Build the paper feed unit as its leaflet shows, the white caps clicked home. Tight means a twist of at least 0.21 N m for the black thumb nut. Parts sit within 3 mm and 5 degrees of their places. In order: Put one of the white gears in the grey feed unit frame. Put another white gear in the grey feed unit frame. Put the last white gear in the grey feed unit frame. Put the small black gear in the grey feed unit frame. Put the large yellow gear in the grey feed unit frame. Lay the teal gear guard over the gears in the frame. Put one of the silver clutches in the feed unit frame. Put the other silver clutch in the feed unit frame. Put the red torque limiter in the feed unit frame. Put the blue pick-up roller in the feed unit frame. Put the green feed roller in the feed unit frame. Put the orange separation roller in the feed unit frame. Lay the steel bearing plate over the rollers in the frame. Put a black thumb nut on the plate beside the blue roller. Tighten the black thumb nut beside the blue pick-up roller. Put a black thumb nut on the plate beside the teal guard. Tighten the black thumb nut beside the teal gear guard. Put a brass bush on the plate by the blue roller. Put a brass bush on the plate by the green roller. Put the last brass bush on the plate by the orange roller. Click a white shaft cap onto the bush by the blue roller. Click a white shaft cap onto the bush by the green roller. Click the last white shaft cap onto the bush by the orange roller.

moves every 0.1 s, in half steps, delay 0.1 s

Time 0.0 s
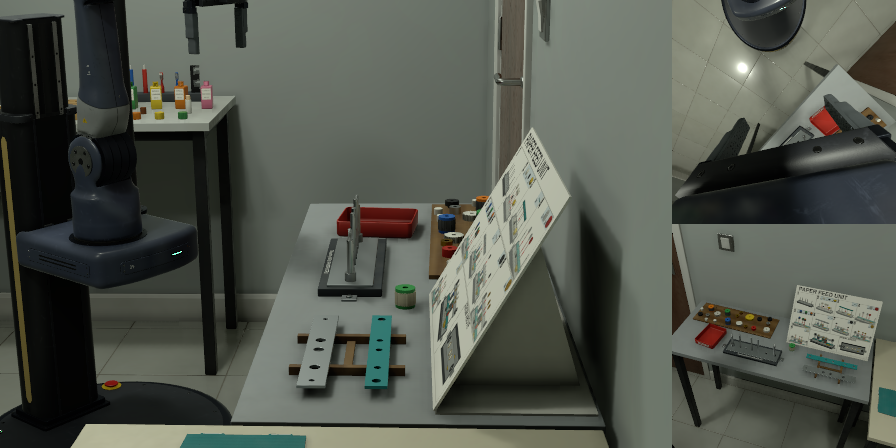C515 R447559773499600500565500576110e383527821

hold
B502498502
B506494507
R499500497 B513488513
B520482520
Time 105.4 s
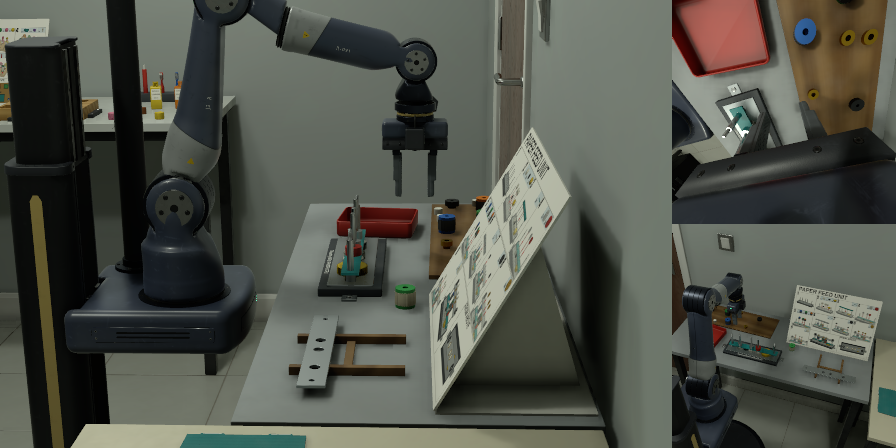C515 R536619725498600499600502492045e455530725

R558534572
R548528558
R535520542
R523512527
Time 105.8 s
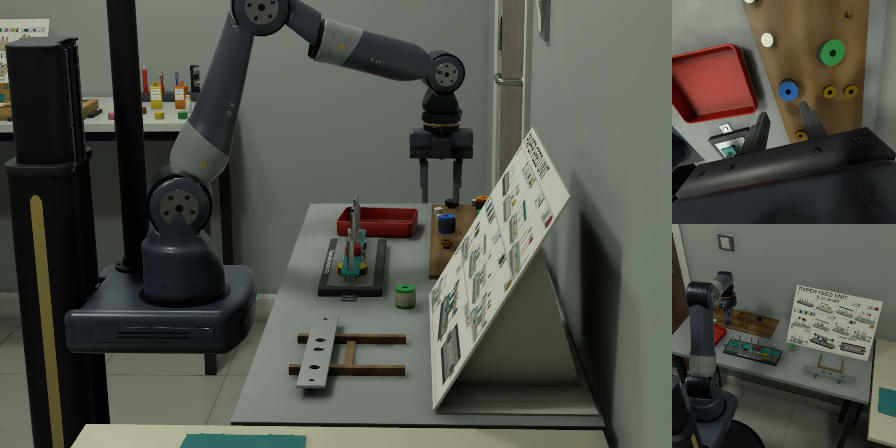C515 R548626740498600499600502492045e469535730

R513508516
hold
hold
hold
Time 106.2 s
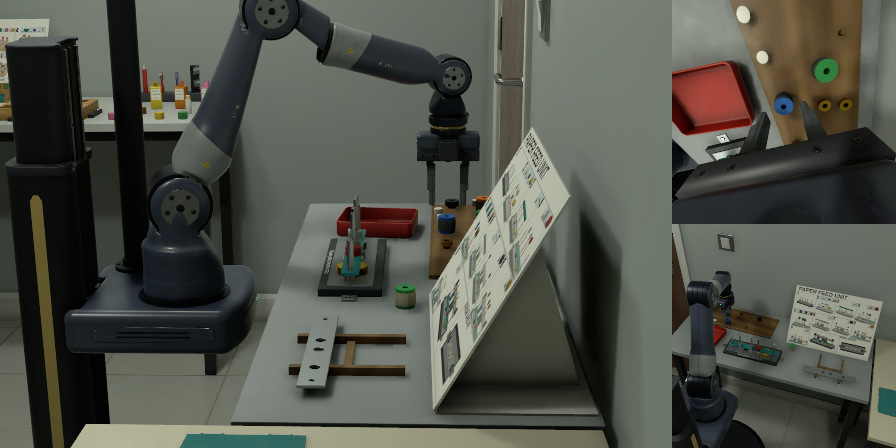C515 R550628743499600499600501492045e473537732

hold
hold
R497498498
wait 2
R498498499
hold
R498500499
R498512499
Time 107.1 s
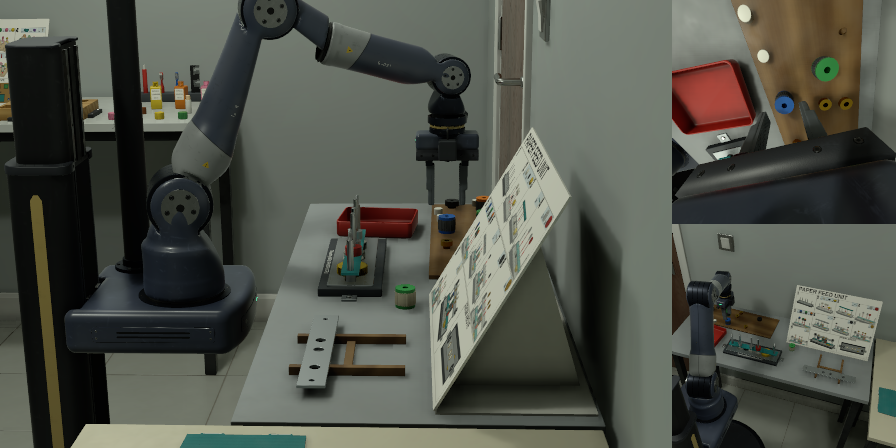C515 R550627742499600499600501492045e473537732

R498526499
R500536500
R500536500501500498500
R498530499
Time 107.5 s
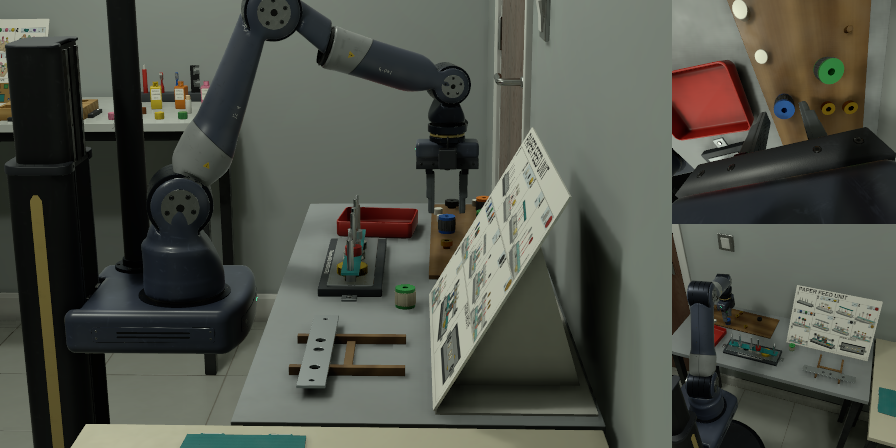C515 R550632742499600499600501492045e474538732

R498518499
R498508499
hold
hold
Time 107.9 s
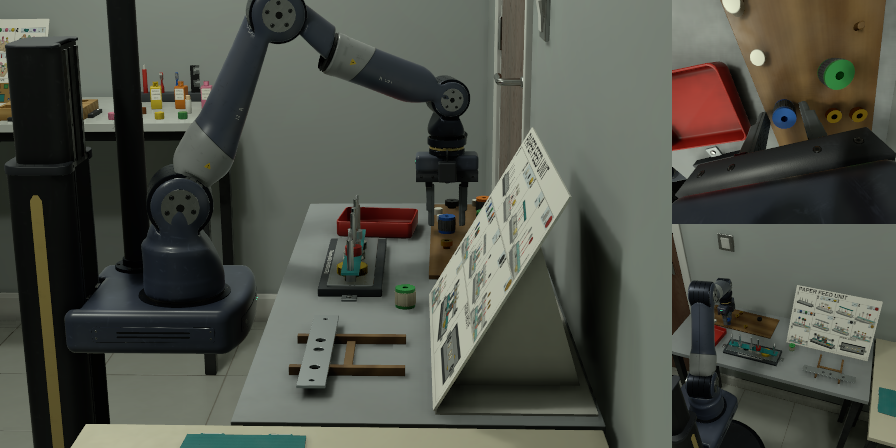C515 R550637742499600500600501492045e476539732

R498498499500500500460
R498500499500500500460
R498500499500500500460
R498498499500500500467
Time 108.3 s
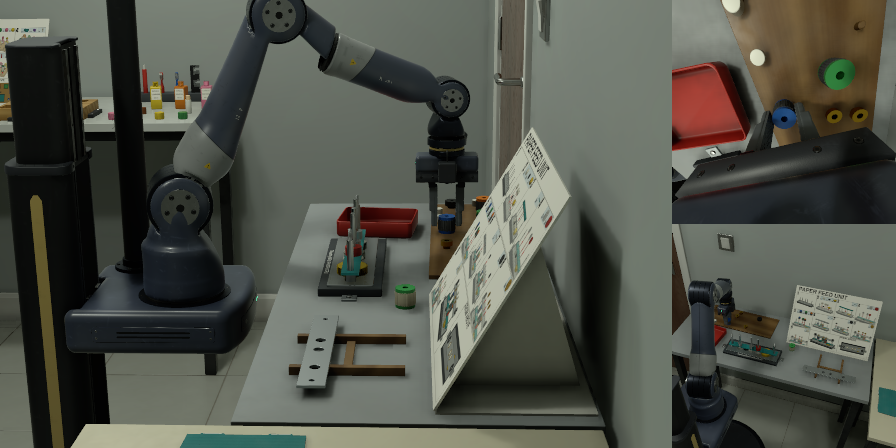C515 R550637742499600500600501492032e476539732

hold
hold
R500496500
R500480500
R497460498
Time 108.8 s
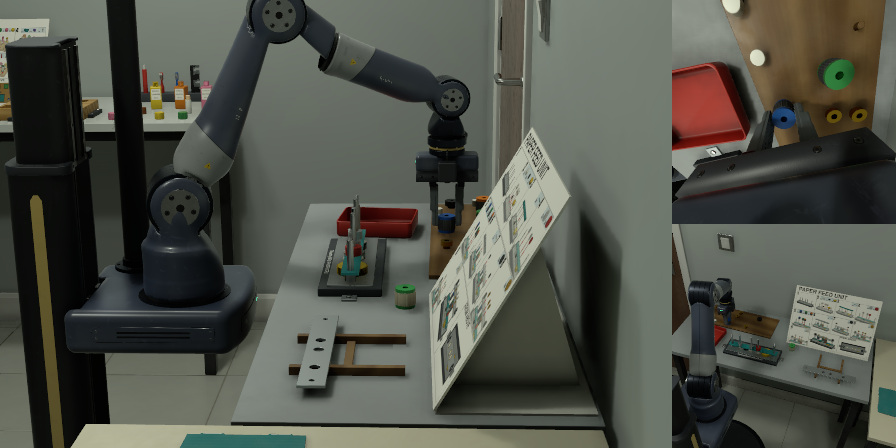C515 R550637743499600500600501492031e476539732

R486434488
R469416478
R439416455
R411432435
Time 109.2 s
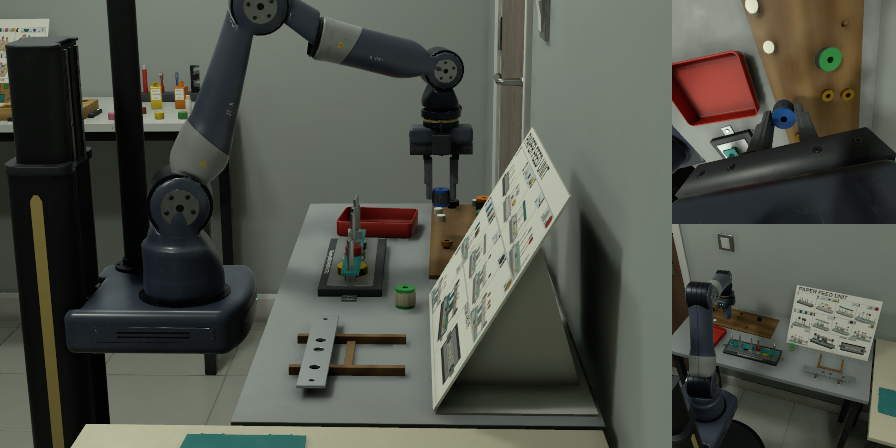C515 R546622739500600500600500492031e469535730

R397444423
R397452423
R403466429
R411480435
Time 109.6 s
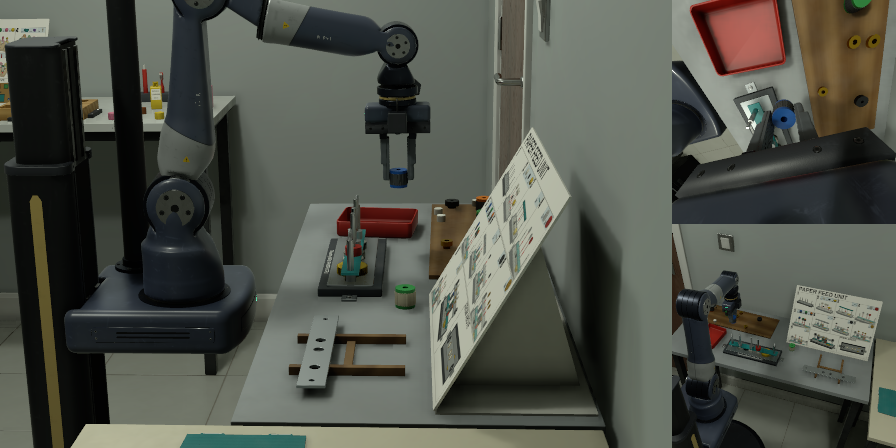C515 R524610723500600500600500492031e446528726

R427492447
R442500457
R460504469
R474502481
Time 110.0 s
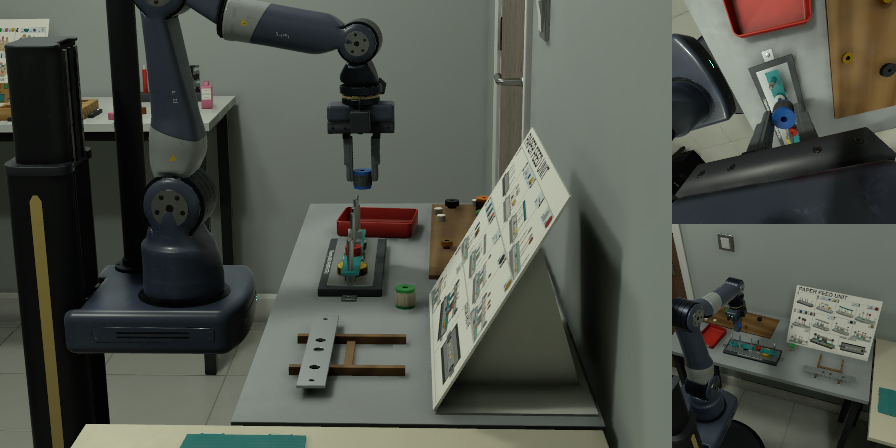C515 R510609713500600500600500492031e431527726

R488500490
hold
hold
R500500500
hold
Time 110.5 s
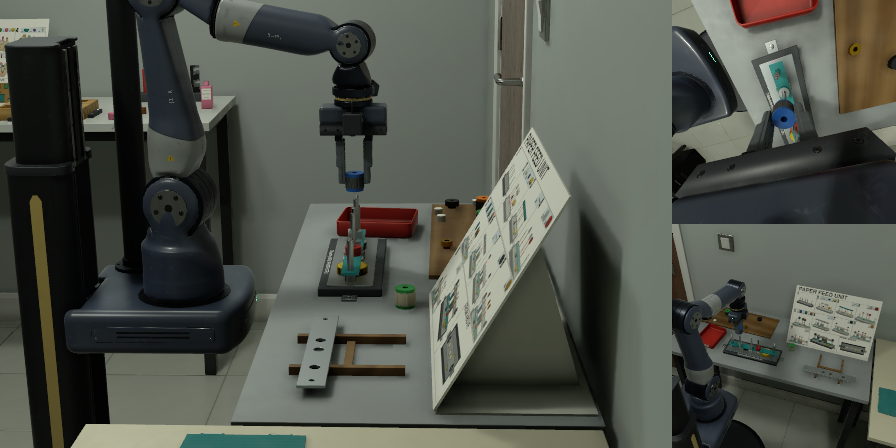C515 R508609711499600500600501492031e428527727

hold
R500500500
R502500501
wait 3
R499506497
R499518497
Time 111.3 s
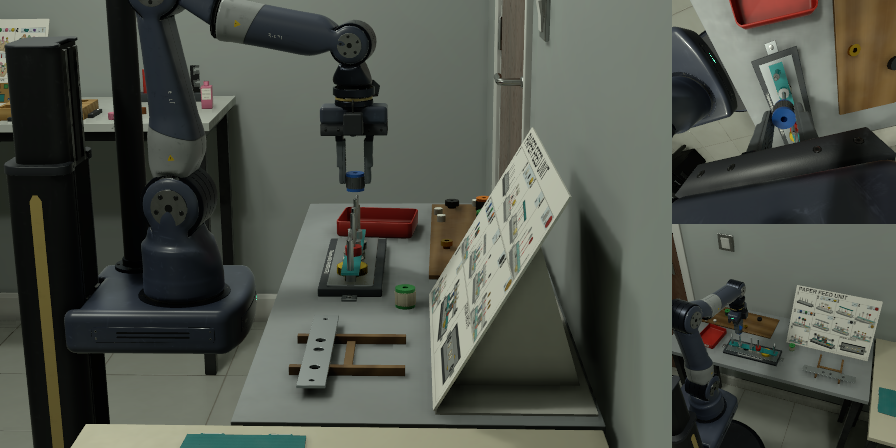C515 R508609711499600500600501492031e428527726

R498520499
R500512500
R500508500
R500506500
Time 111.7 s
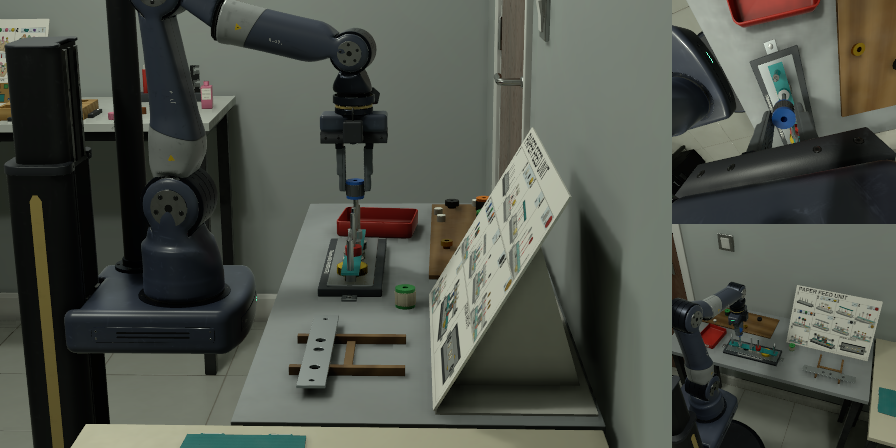C515 R508612711499600500600501492031e429527726

R500504500
R500504500
R499506497
R499506497
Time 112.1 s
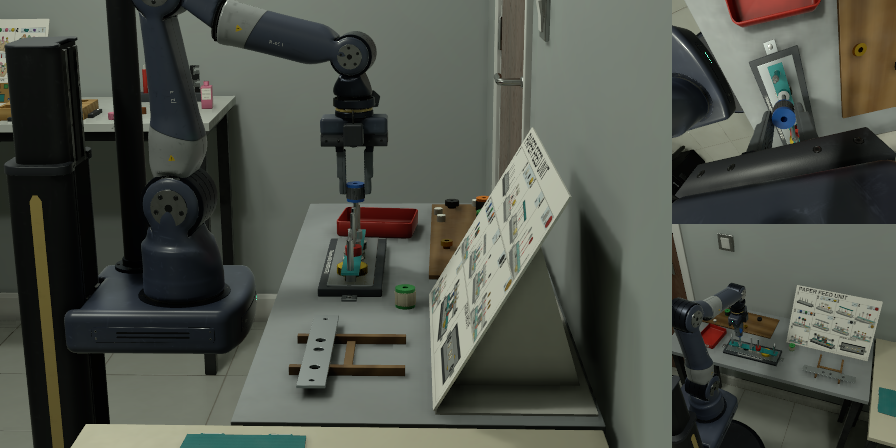C515 R508614711499600500600501492031e430527726

R500504500
hold
hold
hold
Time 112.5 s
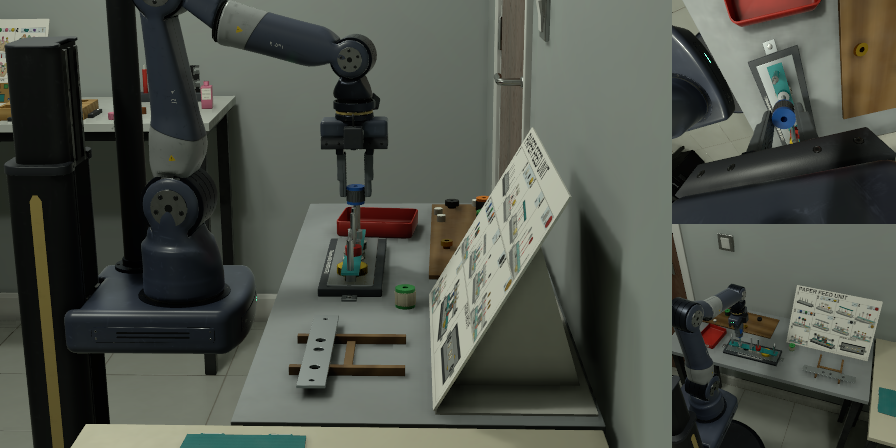C515 R508615711499600500600501492031e430527726

R498516499
R498534499
R500544500
R500544500
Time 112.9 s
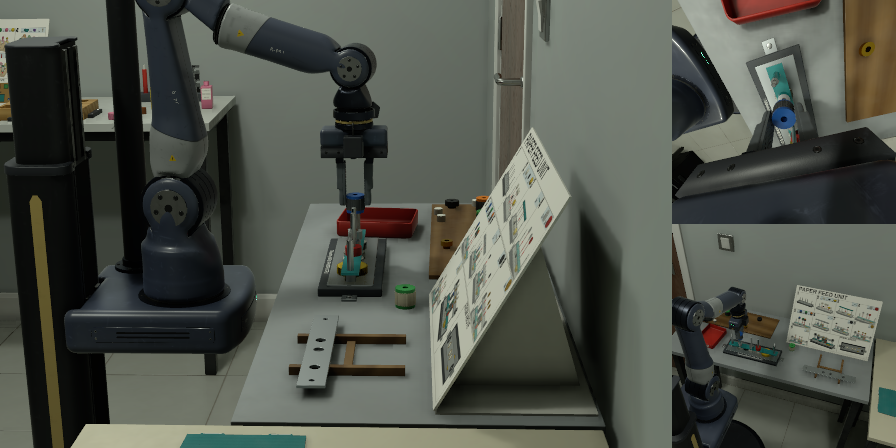C515 R508620711499600500600501492031e432527726

R500536500
R500524500
R501510498
hold
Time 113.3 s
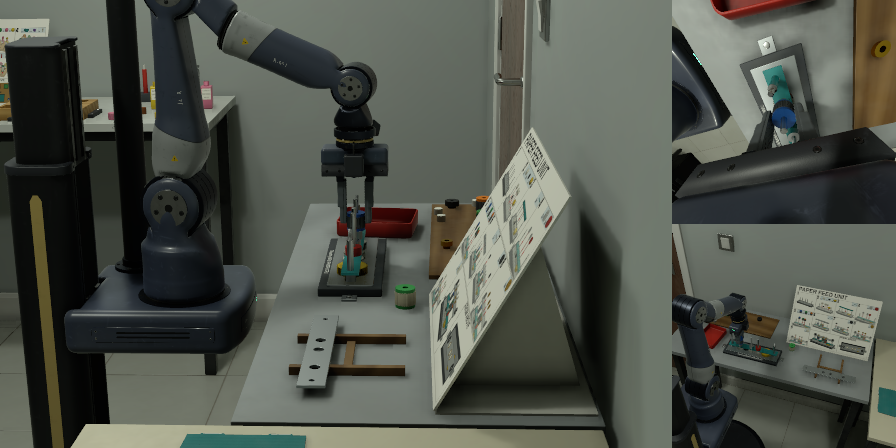C515 R508627711499600500600501492031e436527725

hold
R500500500500500500513
hold
hold
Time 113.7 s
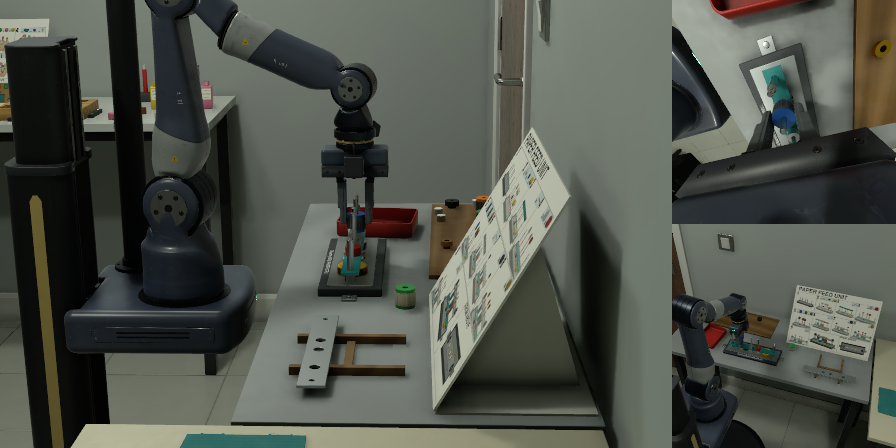C515 R508627711499600500600501492036e436527725

hold
R498496499
R498482499
R500464500
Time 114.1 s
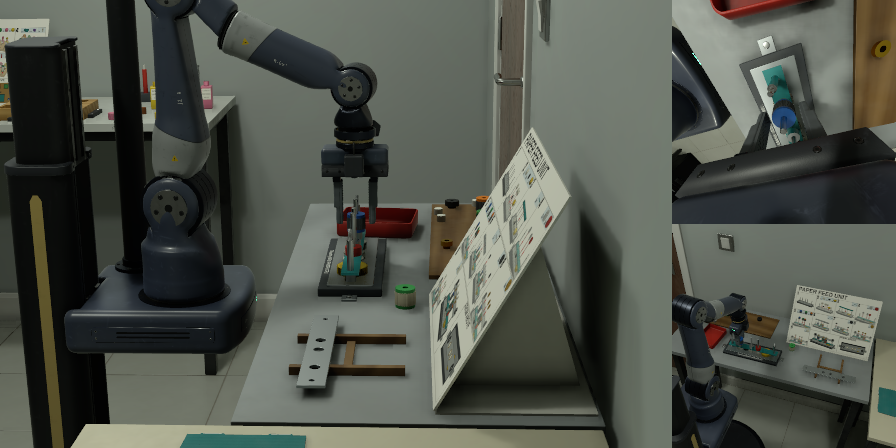C515 R508626711499600500600501492044e435527725

R503442502
R510428507
R541440525
R573468545
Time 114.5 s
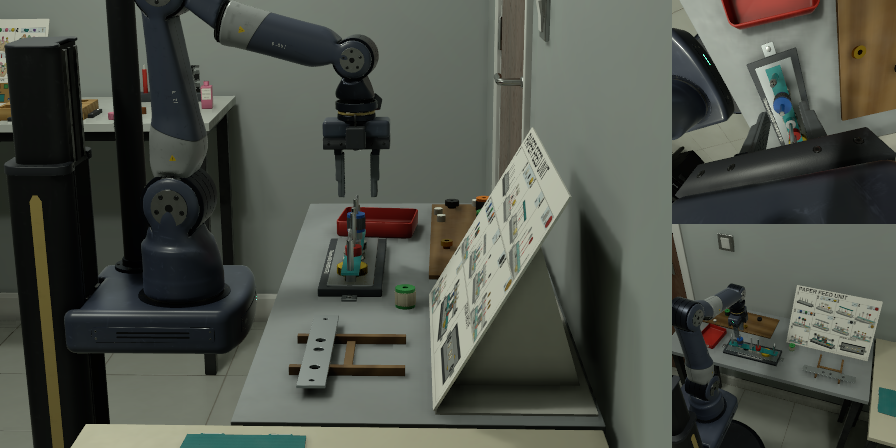C515 R510613712500600500600500492044e431527726

R597500561
R605520566
R608532568
R608536566
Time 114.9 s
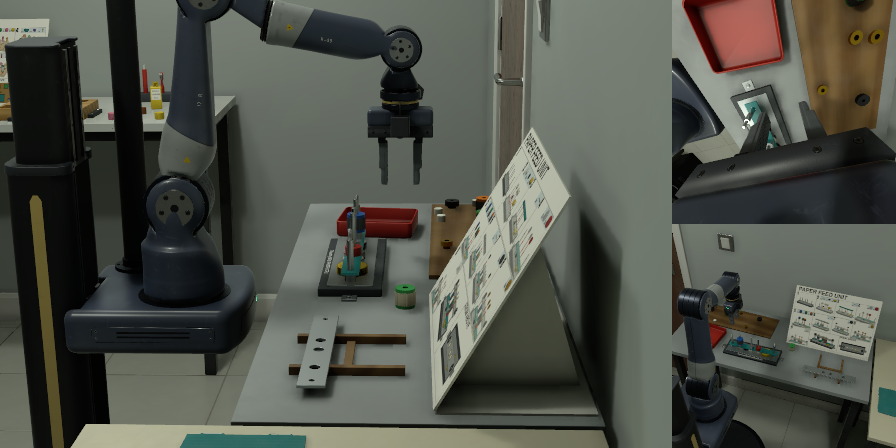C515 R531614725499600499600501492044e448528725

R609540567
R603538565
R592534557
R580530550
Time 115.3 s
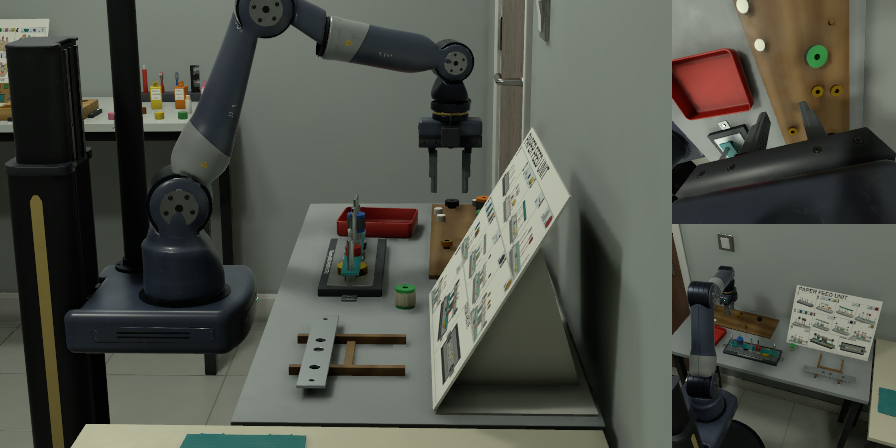C515 R553622740498600499600502492044e471536730

R565524540
R550518530
R533514522
R522508514
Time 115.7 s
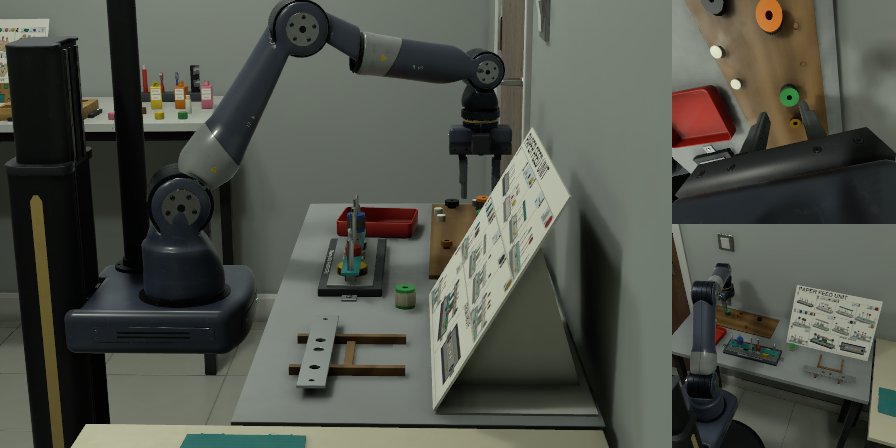C515 R566627748499600499600501492044e485545734

R510502507
hold
hold
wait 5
R497512498
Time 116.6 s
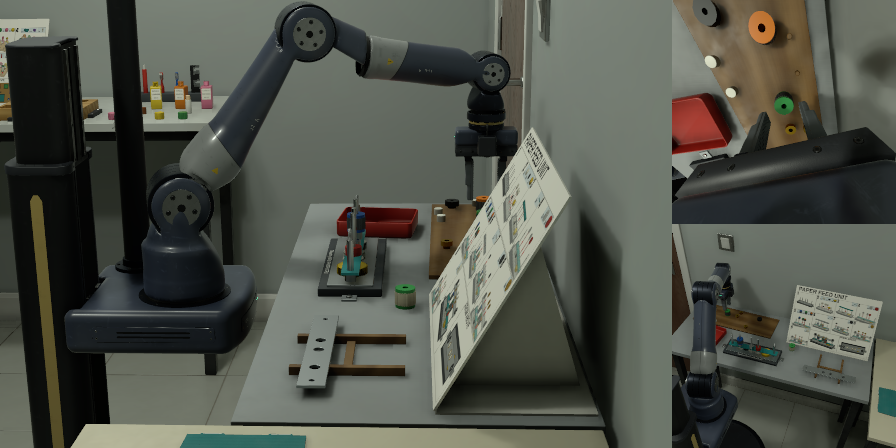C515 R568627750499600500600501492044e488547736

R497526498
R498536499
R498536499
R498528499
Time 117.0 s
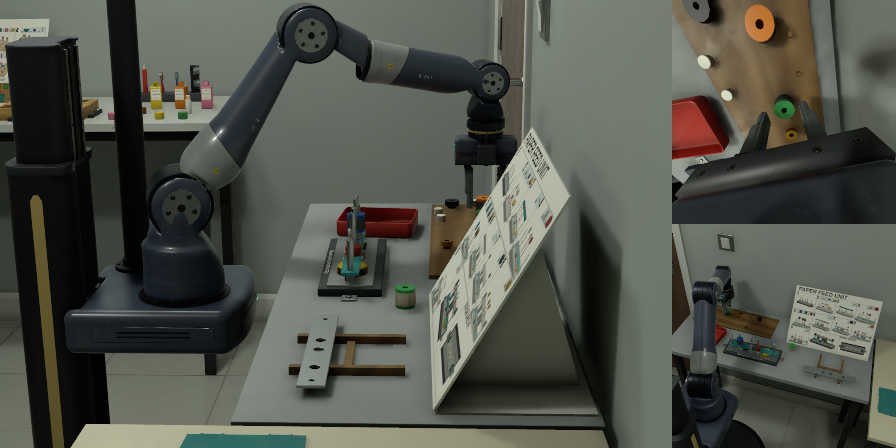C515 R568632749499600500600501492044e489548736

R498518499
hold
R498502499
hold
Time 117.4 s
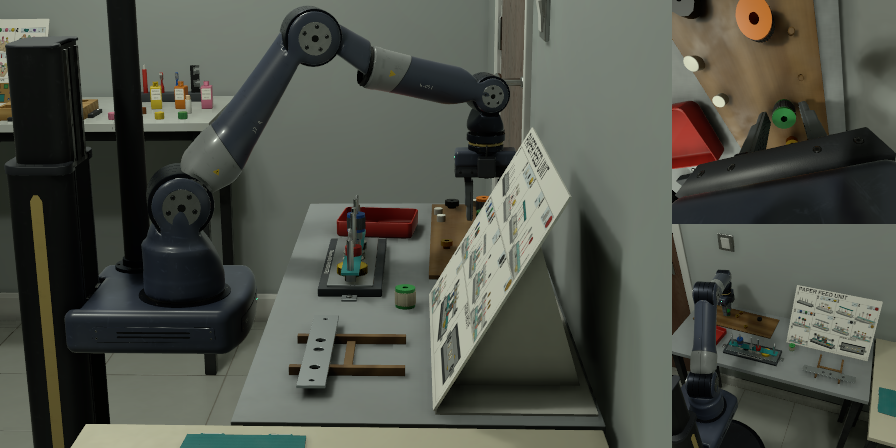C515 R568637749499600500600501492044e490549736

hold
R498498499500500500460
R498498499500500500460
R498498499500500500460
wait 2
R498498499501500498460
R498498499501500498467
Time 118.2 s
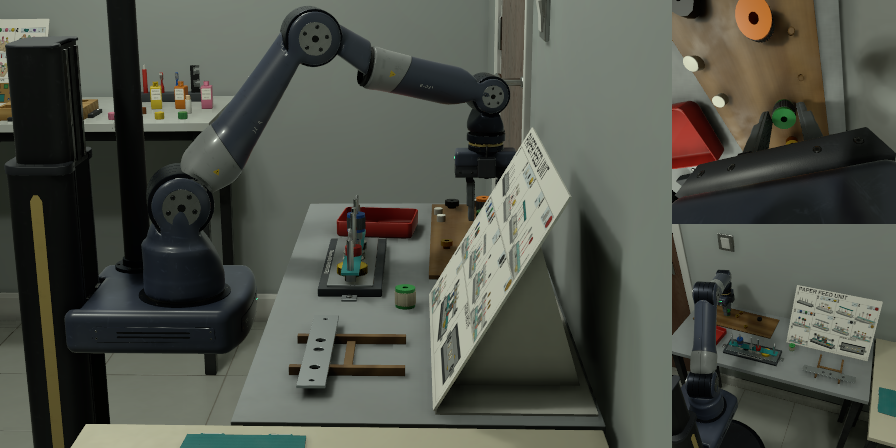C515 R568637749499600500600501492034e490549736

hold
R498496499
R498480499
R497460498
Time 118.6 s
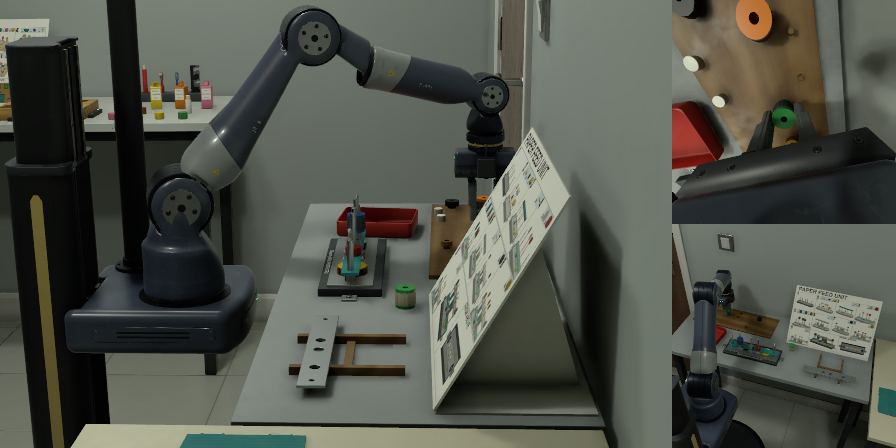C515 R568637749500600500600500492031e490549736

R486436488
R472422477
R444430451
R414446427
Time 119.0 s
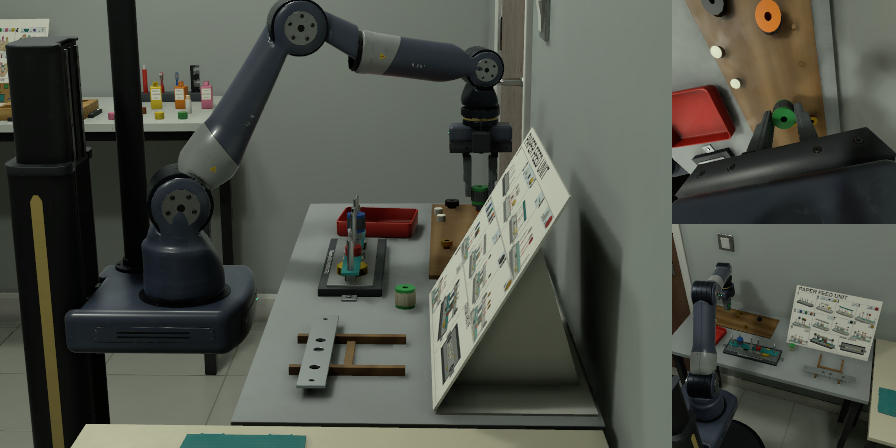C515 R564623746500600500600500492031e485544734

R400460416
R398468412
R396470411
R395470412
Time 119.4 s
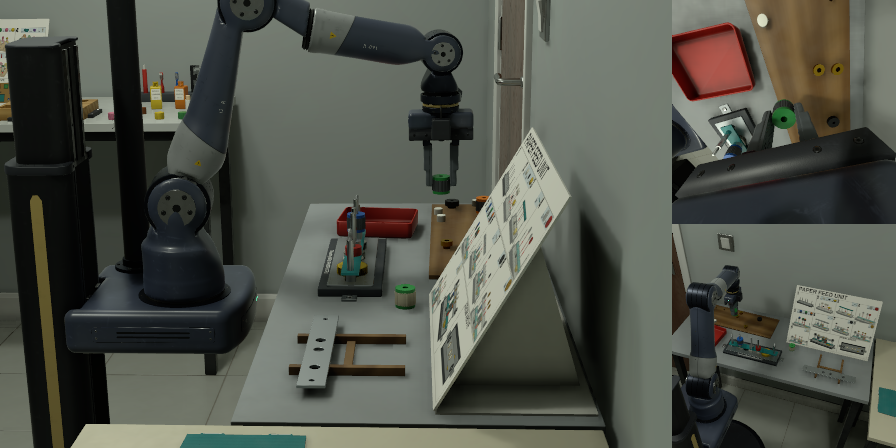C515 R543615728500600501600500492031e465533727

R398472414
R401474414
R408484421498500503500
R417492429
